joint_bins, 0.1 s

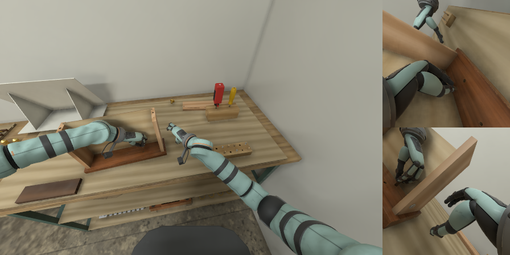R joints 33 9 -39 94 15 -41 31, 526 88 93, 48 38 -79, 61 51 61, 62, tips 12 2 105, 18 76 105, 4 77 105. L joints 51 71 -64 101 103 -36 -32, 498 242 58, 22 1 -97, -38 92 -8, 0, tips 13 -34 104, 18 -44 105, 3 -46 106. Torso joints 291. Base. Head 0 42. Camera 117 2 580, 69 0 -73, 0 -100 0

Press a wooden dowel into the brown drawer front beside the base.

128 128 128 128 128 128 128 195 128 128 128 128 128 128 128 128 128 128 128 128 128 128 128 128 0 128 128 128 128 128 128 128 128 128 128 128 128 128 128 128
